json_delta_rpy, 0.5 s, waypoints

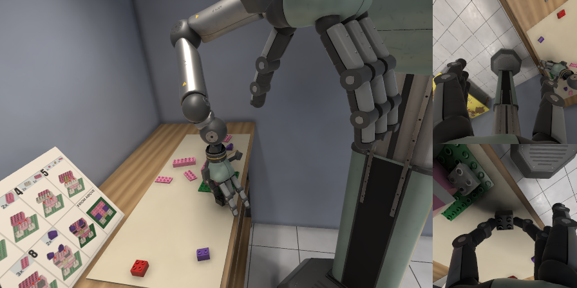R 334 -305 44, 0 -1 -100, -10 100 -1, 27, tips 0 -24 144, 23 86 142, 0 21 146, -23 81 144. L 441 50 452, 0 0 -100, 0 -100 0, 126, tips 0 76 145, 23 -74 147, 0 -74 147, -23 -74 147. Base. Camera 673 204 555, -50 -73 -46, -79 60 -11

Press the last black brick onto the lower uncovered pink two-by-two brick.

{"right": {"position": {"x": -4.6, "y": -5.6, "z": 78.0}, "rotation": {"roll": 0.1, "pitch": -0.1, "yaw": 1.5}, "grip": 0.09, "thumb": {"thumb_x": 0.0, "thumb_y": 6.9, "thumb_z": -2.1}, "index": {"index_x": 0.0, "index_y": -8.6, "index_z": 3.4}, "middle": {"middle_x": 0.0, "middle_y": -11.9, "middle_z": -3.6}, "ring": {"ring_x": 0.0, "ring_y": -3.1, "ring_z": 0.5}}, "left": {"position": {"x": -0.4, "y": 0.0, "z": 0.1}}}
